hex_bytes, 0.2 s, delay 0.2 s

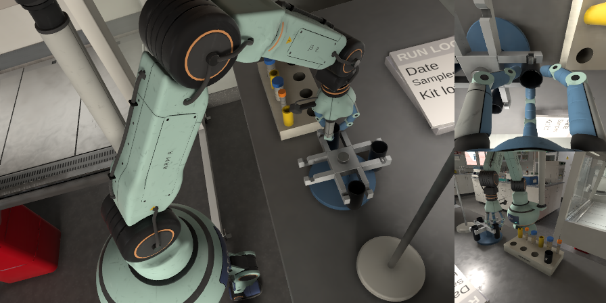R 105 746 531, -1 100 1, 35 0 94, 33, tips 0 -24 146, 22 13 147, -20 12 146. Base. Camera 874, -18 82 55, 98 22 0

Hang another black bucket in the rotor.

7FF80080D800800800DF9800800800800800800800800800800800800
